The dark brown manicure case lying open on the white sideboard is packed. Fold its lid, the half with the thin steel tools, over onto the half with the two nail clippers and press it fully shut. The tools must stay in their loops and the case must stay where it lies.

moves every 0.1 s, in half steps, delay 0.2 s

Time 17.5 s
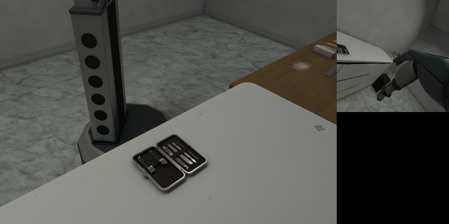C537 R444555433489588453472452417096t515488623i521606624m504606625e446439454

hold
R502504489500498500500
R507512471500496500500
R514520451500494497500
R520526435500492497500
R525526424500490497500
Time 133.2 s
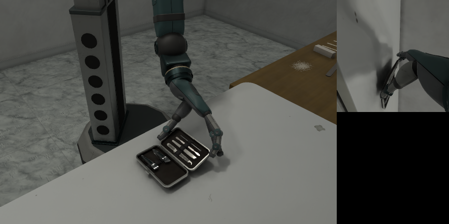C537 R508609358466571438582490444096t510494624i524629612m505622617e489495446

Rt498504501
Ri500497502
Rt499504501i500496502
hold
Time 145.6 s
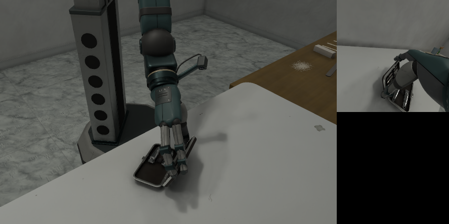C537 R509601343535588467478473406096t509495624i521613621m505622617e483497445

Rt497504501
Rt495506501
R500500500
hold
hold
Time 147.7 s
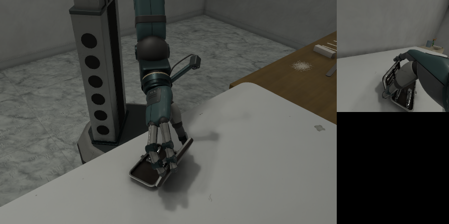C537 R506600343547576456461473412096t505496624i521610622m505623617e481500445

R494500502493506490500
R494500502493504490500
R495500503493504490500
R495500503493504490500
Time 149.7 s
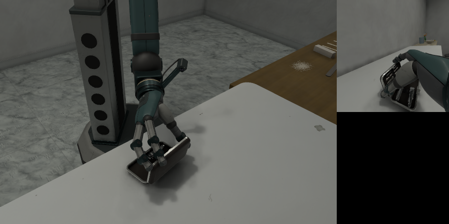C537 R503600343558556440446471421096t509496625i522602625m505622617e479507446

Rt499505501
Rt498506501i500499500
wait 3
Rt500505501i499496501
hold
hold
R500500500t499505501i499499500
Rt498505501
Rt497505501i499500500
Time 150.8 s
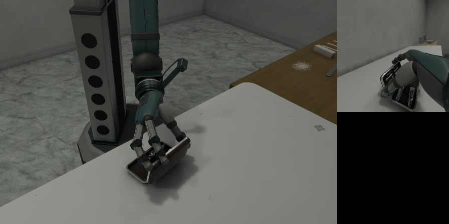C537 R503600343558556440446471421096t508497625i522599625m506622617e479507446

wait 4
Rt503492498i500497500m500504498
hold
Rt504492498
Rt505493498m500504498
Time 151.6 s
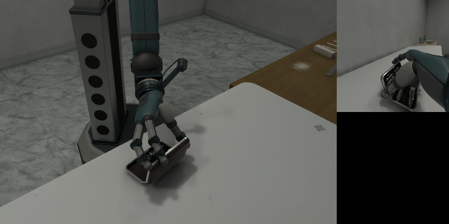C537 R503600343558556440446471421096t510493624i522597625m506625615e479507446

Rt505496499m500504498
Rt505499500m500504498
Ri500499501m500504498
Rt501500500m500504498
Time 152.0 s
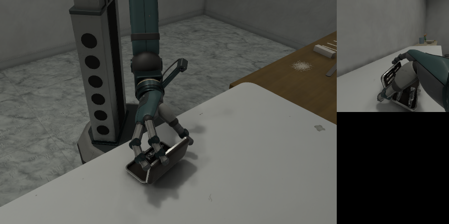C537 R503600343558556440446471421096t516487622i522597625m506630613e479508446

Rt500498500m500504498
Rt500497499m500504498
Ri499499500m500504498
Rm500504498
Rt500498500m500504498
R500500500502500503500t500498499m500504497
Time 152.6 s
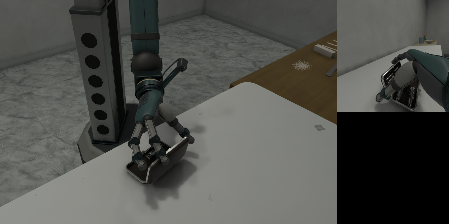C537 R503600343558556440446471421096t516484622i522597626m506638609e479508446

R498500501503498505500t500498499m500504497
R498500501506498508500t499497498m500503497
R497498502508498511500t501498499m500503497
R496498501509496513500t501500500
R496498501510496515500t501502501
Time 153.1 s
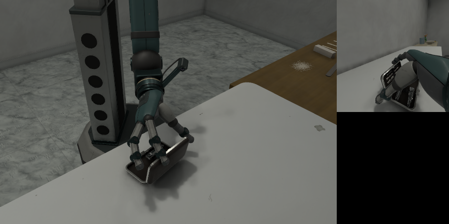C537 R503600343556560443448471419096t516481620i522597626m506642606e479504445

R497496502513494515500t501502501m500501500
R495496503514494517500
R496494501513494515500t501500500i500499500
R496496501513494515500i500499500m500501500
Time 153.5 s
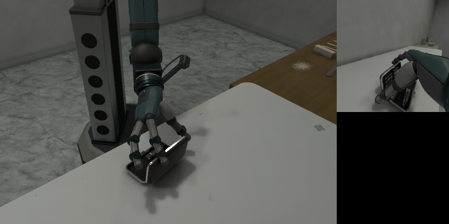C537 R502600344551569449454472416096t517482621i521596626m506644604e479500444

R496494501511494516500t501499500i500499500m500501499
R495494503511492516500t501498499i500499500m500499501
R495494503513492515500t500498499m500499502
R495496503512492514500t499496498
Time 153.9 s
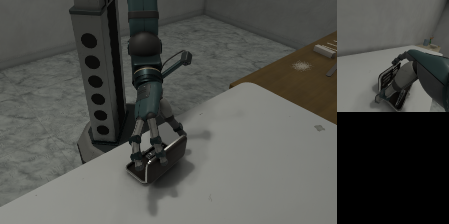C537 R500599345544579458461475412096t518482621i521595626m506645604e479495444

R494496502512492514500t501498499m499499502
R493496505513492515500
R493494505512492514500t501500500m499499502
R493496505512490514500t501500500
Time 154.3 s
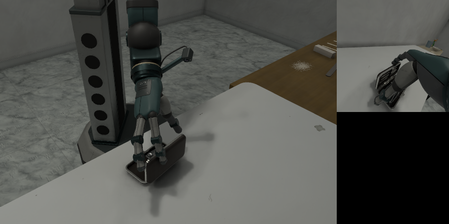C537 R499599346536588469470480407096t519479619i521595626m506644606e478490444

R495498506513490515500
R495496506512490514500m500501499
R493496505512490514500
R492496506514490512500
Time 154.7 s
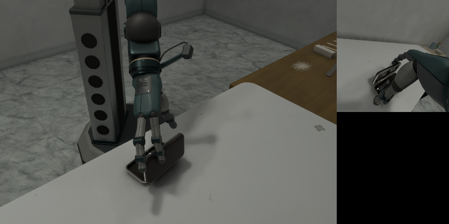C537 R497598348528594480478485403096t520479619i521595626m505643608e478487444

R492496506514490512500
R492496506512490511500
R493496505511490509500
R495494503509492509500
